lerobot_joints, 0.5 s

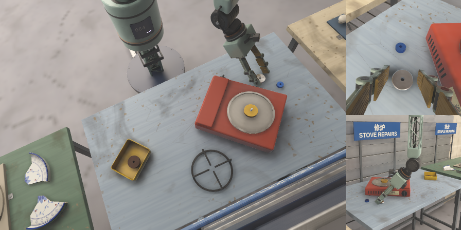R joints -30 50 130 0 -39 0, 712 390 31, 55 32 -77, 50 -87 0, 67. Torso joints 149. Camera 1117 -103 943, -41 4 -91, 40 91 -14
{"j1.pos": -29.7, "j2.pos": 49.8, "j3.pos": 130.1, "j4.pos": -0.3, "j5.pos": -39.3, "j6.pos": 0.1, "grip.pos": 38, "t1.pos": 149.4}

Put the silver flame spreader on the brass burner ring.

{"j1.pos": -29.7, "j2.pos": 49.7, "j3.pos": 130.1, "j4.pos": -0.3, "j5.pos": -39.3, "j6.pos": 0.1, "grip.pos": 20, "t1.pos": 149.4}
